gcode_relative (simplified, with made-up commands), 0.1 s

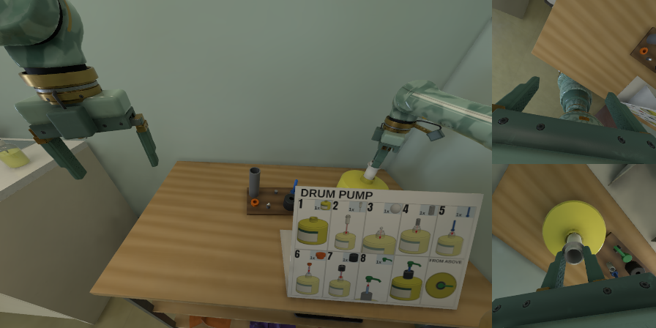R 463 -586 208, -1 -2 -100, -60 80 -1, 30. L 458 129 363, 0 0 -100, 0 -100 0, 110. Base. Camera 165 -26 546, 76 -23 -61, -29 -96 0

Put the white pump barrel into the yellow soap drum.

T1 G91 G1 X-0.2 Y-0.1 Z-14.0 A0.0 B0.0 C0.0 S19.8
